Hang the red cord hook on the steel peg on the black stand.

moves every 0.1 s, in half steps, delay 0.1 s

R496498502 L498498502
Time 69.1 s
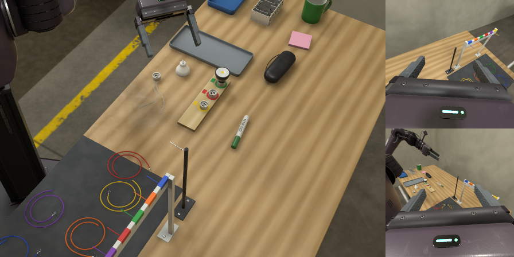C553 R387681399594519530533483407110e278728388 L503699460533550420408496460110e446715558

L496506500502500500500
R498500502 L492520497506500501500
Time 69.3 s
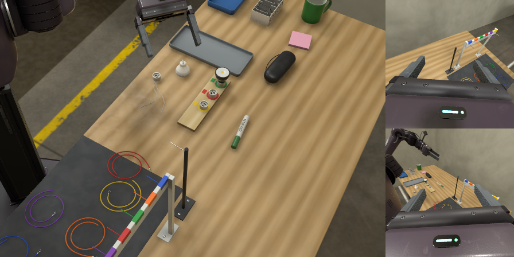C553 R387681399594519530533483407110e279728388 L503699460533550420408496460110e446715558

L489538493513500505500
L485558490519500506487
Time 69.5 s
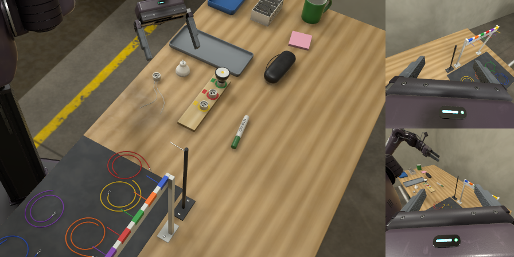C553 R387681399594519530533483407110e278728388 L502703459533553422409497460110e446715558

L483572488525498507500
L481580490529496507490e505450508
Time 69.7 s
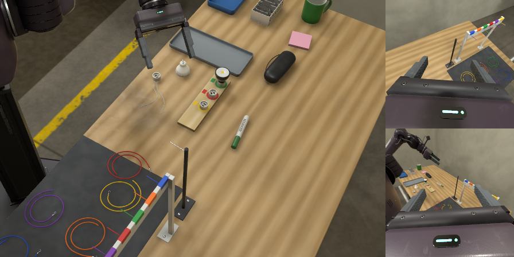C553 R387681399594519530533483407110e279728388 L500710458531560426409498459097e446713559

L481580490531496507500e520440500
L483576492533494507489e532428495
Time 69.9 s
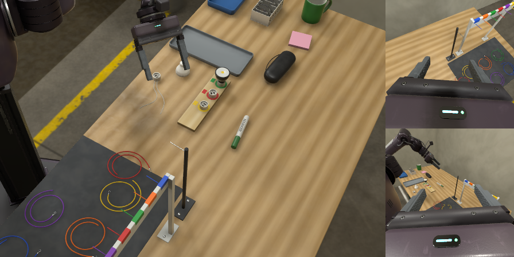C553 R387681399594519530533483407110e279728388 L499719457530569434409500458087e447708559

L485574493535494506500e539416486
L483574494535494504487e544412475
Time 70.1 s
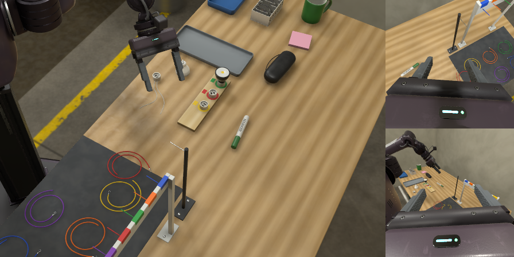C553 R387681399594519530533483407110e279728388 L497728455530578444410503456076e450700559

L483578492532494503500e554424460
L483584492532494501485e567436445
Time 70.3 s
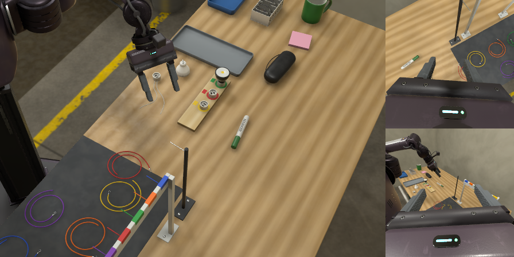C553 R387681399594519530533483407110e279728388 L496736454530585456411507455063e454691556

L483590492530494501500e576462436
L483594490524496500484
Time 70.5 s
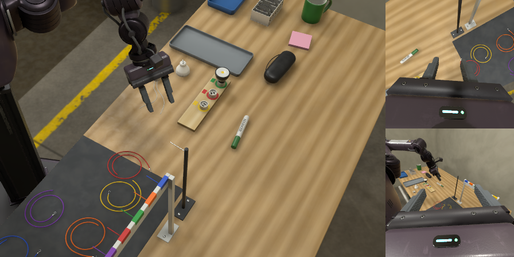C553 R387681399594519530533483407110e279728388 L494746453530590467412513454048e461684551

L483596488516500498500
L482596486508502501484
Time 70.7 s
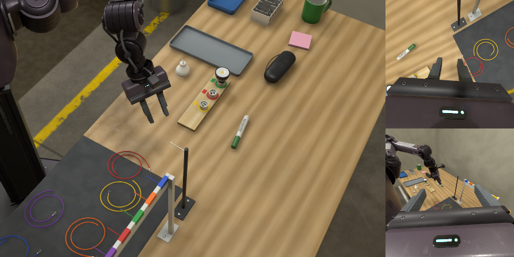C553 R387681398594519530533483407110e279728388 L492757452530592475413516454033e470682543

L483596488507504507500
L481596488505506514493
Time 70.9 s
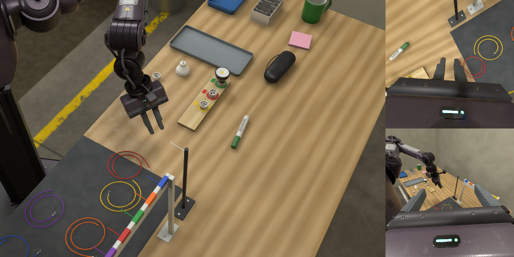C553 R387681399594519530533483407110e279728388 L491768450529593477412516455018e475683538

L481596490508506519500
L483596494514506523500
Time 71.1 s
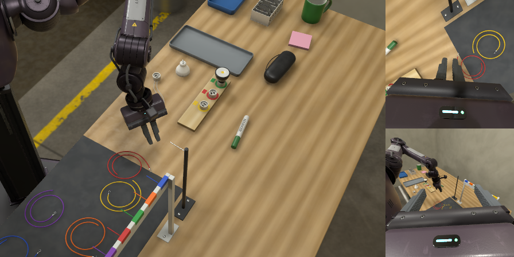C553 R387681399594519530533483407110e279728388 L489779449523595479410512458012e479686533

L483586496519506524500
L486574499520504522500
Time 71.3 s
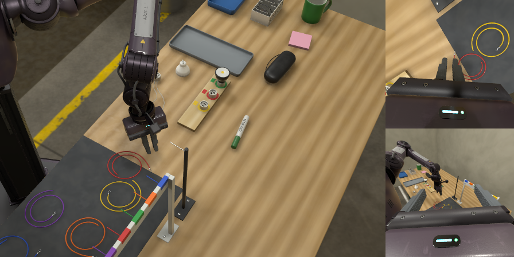C553 R387681399594519530533483407110e278728388 L487789448513598485408507461012e483690527

L490562503518502516500
L492552503515500512500
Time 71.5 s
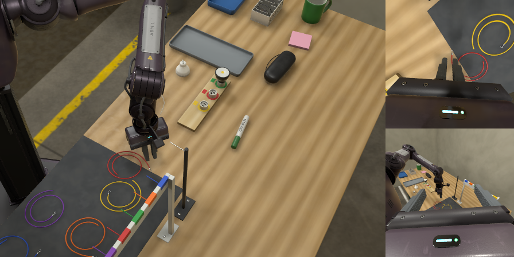C553 R387681398594519530533483407110e279728388 L486797448505600493407502462012e487695521

L492538503511500509500
L496526502506500503500
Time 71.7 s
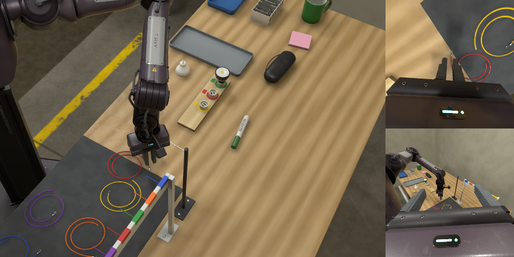C553 R387681399594519530533483407110e279728388 L485803448501600498407500462012e488700516

L498514502
L498504502
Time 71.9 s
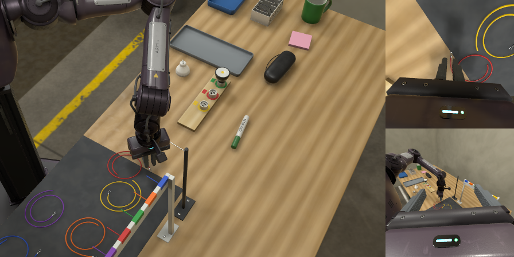C553 R387681399594519530533483407110e279728388 L485805448500600500407500462012e489702514

hold
hold
hold
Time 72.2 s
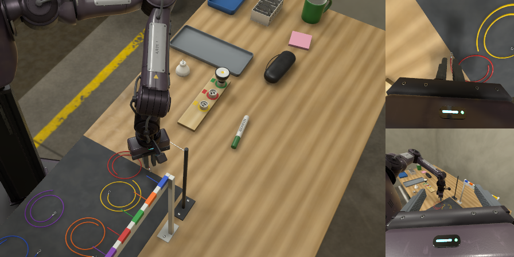C553 R387681399594519530533483407110e279728388 L485806448500600500407500462012e489702513

hold
hold
L496496500
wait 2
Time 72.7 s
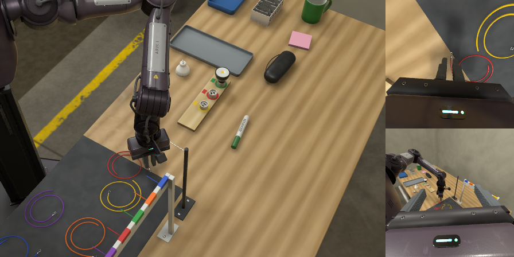C553 R387681399594519530533483407110e279728388 L485806448500600500407500462012e489702513

L498500502
L496506502
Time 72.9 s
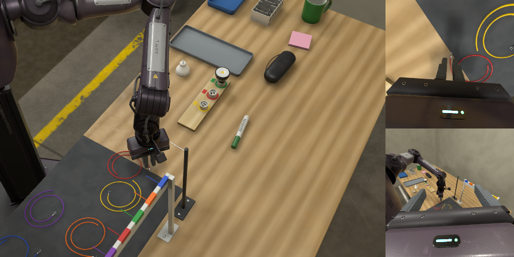C553 R387681399594519530533483407110e279728388 L485805448500600500407500462012e489702513

L496512502500498500500
L496514502
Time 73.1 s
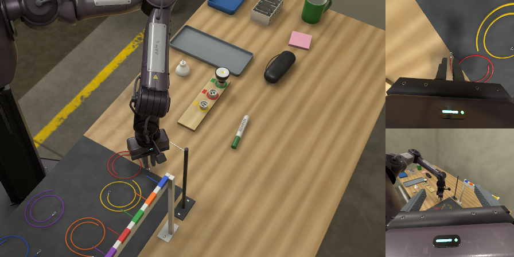C553 R387681399594519530533483407110e279728388 L485807448500600500408500462012e489702513

L496514500
L498510500
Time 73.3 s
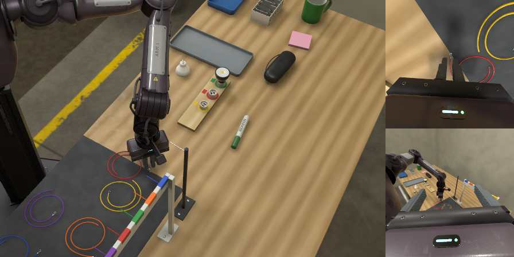C553 R387681399594519530533483407110e279728388 L485808448500600500408500461012e489703513

L498508502
hold
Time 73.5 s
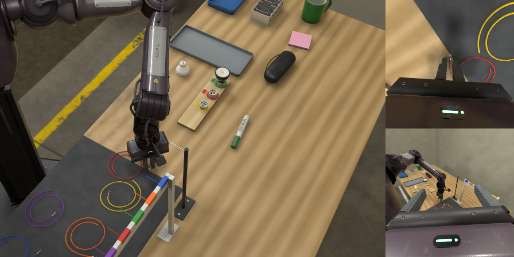C553 R387681399594519530533483407110e279728388 L485809448500600500408500461012e489703512

hold
hold
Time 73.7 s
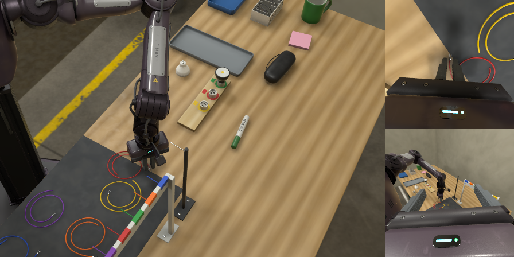C553 R387681399594519530533483407110e279728388 L485809448500600500408500461012e489703513

L498504502500500500489
hold
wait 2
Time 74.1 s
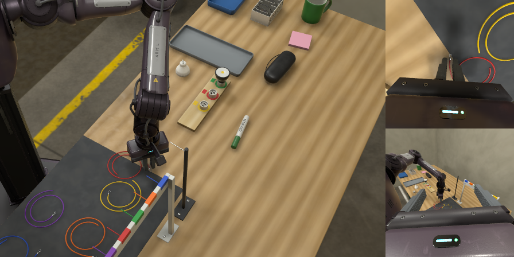C553 R387681399594519530533483407110e279728388 L485809448500600500408500461012e489703513

hold
hold
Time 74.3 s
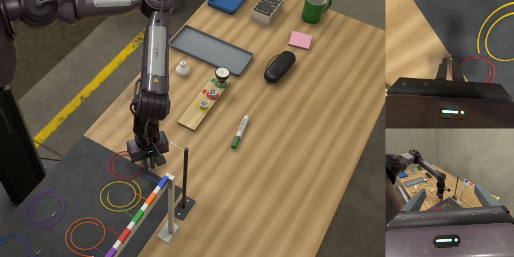C553 R387681399594519530533483407110e279728388 L484809448499600499408499462005e489703513

hold
hold
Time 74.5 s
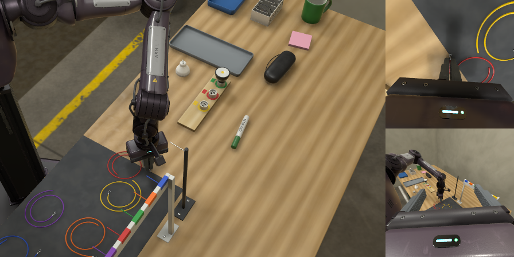C553 R386681399594519530533483407110e278728388 L484809448500600500408500462003e489703512

L502494504500498498500
L502484502498498496500
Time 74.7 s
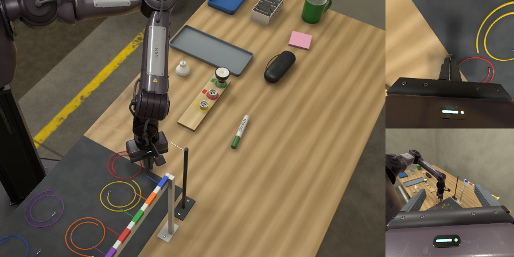C553 R386681399594519530533483407110e278728388 L484809448500600499408499462003e489703513

L502478498493496493500
L500476496489494487500
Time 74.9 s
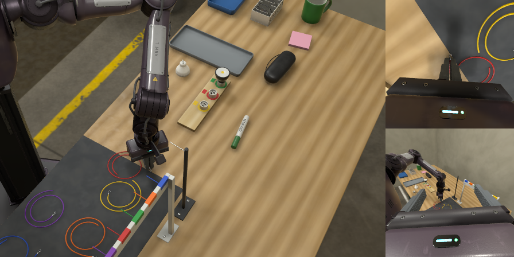C553 R387681399594519530533483407110e279728388 L485808448501600499408500461003e489703513

L499474494482490482500
L501472492478490478500
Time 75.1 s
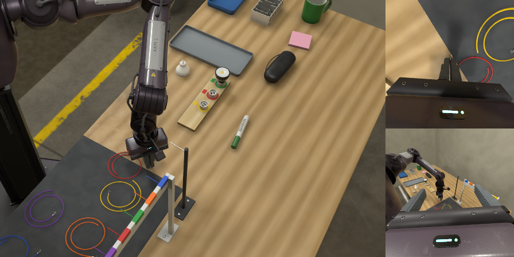C553 R387681399593519530533483407110e279728388 L485806447506600495409503458003e489700516

L501470490478490478500
L501468486478488478500
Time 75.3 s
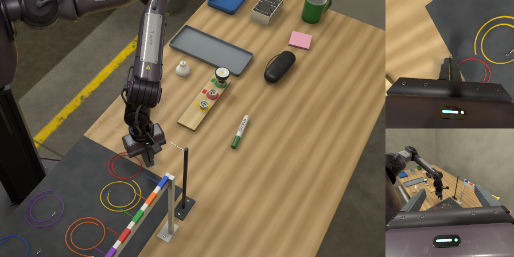C553 R387681399594519530533483407110e279728388 L485803446514598487411507454003e487697519

L501472486478490480500
L499476488480492484500
